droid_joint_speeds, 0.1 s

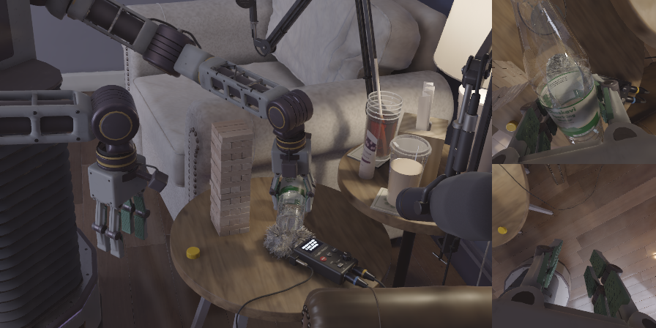R joints 92 34 -95 82 -88 86 -132, 650 -150 763, 0 1 -100, 0 -100 -1, 49. L joints 59 25 -49 53 45 -90 129, 742 312 620, 6 11 -99, 92 37 10, 58. Torso joints 136. Camera 1296 -831 1466, -44 74 -51, 84 53 4

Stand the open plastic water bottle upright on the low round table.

[0.00, 0.00, 0.00, 0.00, 0.00, 0.00, 0.00, 0.57, 0.05, -0.06, -0.29, 0.30, -0.31, -0.20, 0.03, 0.50, 0.000]
